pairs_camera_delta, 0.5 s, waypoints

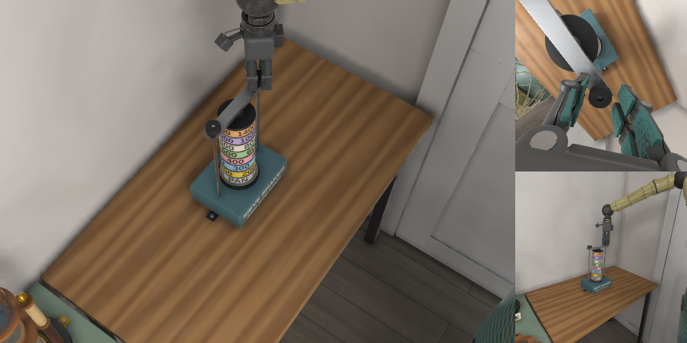R 1 -205 1416, 0 51 86, -7 -86 51, 44. Camera 1458, 0 -52 -86

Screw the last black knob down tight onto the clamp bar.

position x=+0 y=+0 z=-1 rotation rx=+0.0 ry=+22.7 rz=+38.6 grip=-26
